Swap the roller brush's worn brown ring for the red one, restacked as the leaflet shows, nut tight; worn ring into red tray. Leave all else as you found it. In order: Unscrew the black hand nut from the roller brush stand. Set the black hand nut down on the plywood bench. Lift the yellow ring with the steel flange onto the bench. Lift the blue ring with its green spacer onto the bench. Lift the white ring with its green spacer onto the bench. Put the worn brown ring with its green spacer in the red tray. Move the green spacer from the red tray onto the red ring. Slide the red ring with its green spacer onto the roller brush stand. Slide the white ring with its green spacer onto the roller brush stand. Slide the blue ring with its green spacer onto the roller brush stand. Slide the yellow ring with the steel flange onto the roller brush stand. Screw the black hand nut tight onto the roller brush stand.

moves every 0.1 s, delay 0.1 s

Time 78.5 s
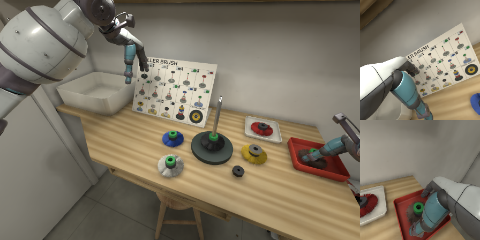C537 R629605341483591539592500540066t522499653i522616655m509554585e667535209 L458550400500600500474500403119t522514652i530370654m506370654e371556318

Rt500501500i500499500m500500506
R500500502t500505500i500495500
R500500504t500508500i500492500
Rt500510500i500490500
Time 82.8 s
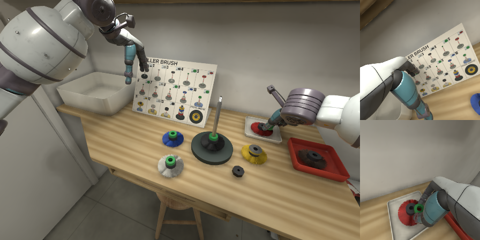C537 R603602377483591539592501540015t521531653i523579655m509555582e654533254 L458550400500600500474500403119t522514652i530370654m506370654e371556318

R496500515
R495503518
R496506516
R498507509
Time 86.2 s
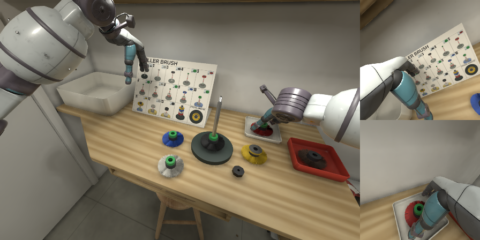C537 R601605385483591539592500540076t521492653i521623655m508554593e650535260 L458550400500600500474500403119t522514652i530370654m506370654e371556318

R499504498500488500500
R500508498500489500500
R500511499500494500500
R500511500
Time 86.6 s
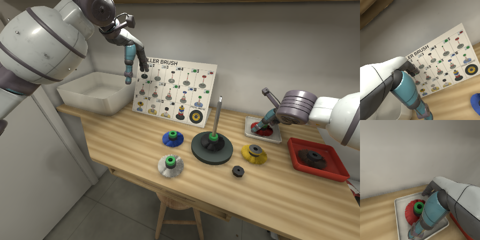C537 R601607384479591536586500550076t521492653i521623655m508554593e652535257 L458550400500600500474500403119t522514652i530370654m506370654e371556318

R500509500
Re500499500
hold
hold
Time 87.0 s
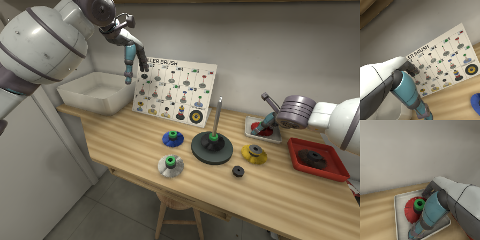C537 R601611384478591536586500552076t521492653i521623655m508554593e652537257 L458550400500600500474500403119t522514652i530370654m506370654e371556318

hold
hold
hold
Rt500503500i500497500
Rt500507500i500494500
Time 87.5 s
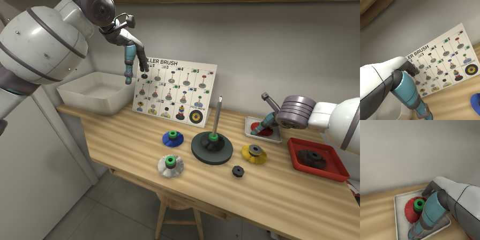C537 R601611384478591536586500552076t521493653i521623655m508554593e652536257 L458550400500600500474500403119t522514652i530370654m506370654e371556318

Rt500509500i500491500
Rt500510500i500490500
Rt500511500i500490500
Rt500502500i500498500
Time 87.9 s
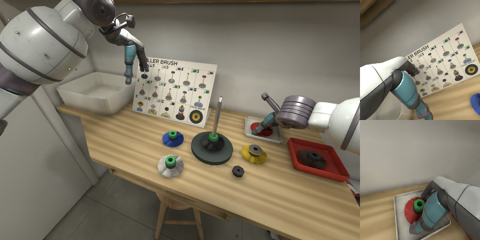C537 R601611384478591536586500552060t521503653i521612655m508554593e652536257 L458550400500600500474500403119t522514652i530370654m506370654e371556318

Rt500509501i501492501m500500497
Rt501517501i502483501m500499496
Rt501521500i502479500
Rt501521500i501479500m500500496
Ri501479500m500500496
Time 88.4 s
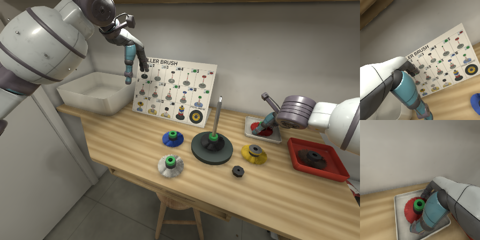C537 R601611384478591536586500552057t521505654i522611655m508553589e652536257 L458550400500600500474500403119t522514652i530370654m506370654e371556318

Rm500500496
Rm500500496
hold
Rt501521499m501500496
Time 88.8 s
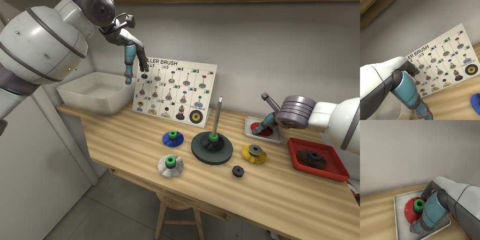C537 R601611384478591536586500552057t522505654i521611655m508554584e652536257 L458550400500600500474500403119t522514652i530370654m506370654e371556318

R500495500
R500485500m500501497
R499470500
R499456499
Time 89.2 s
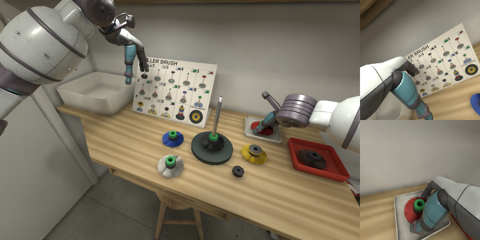C537 R601608384478591536586500552057t522505653i521611655m509554580e652535257 L458550400500600500474500403119t522514652i530370654m506370654e371556318

R498447497m500501499e502476494
R496446494e502475493
R493446491e501476493 Le500501500
R491447489e501477493
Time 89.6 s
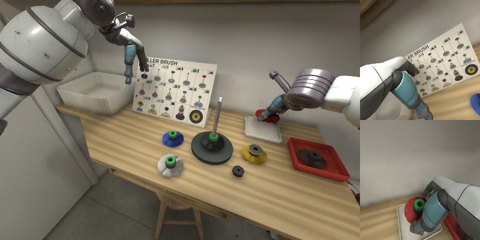C537 R600588383478591536586500552058t522505653i521611655m509555579e653527254 L458550400500600500474500403119t522514652i530370654m506370654e371556318

R488449485e500477493
R484451481
R480456476
R476459473
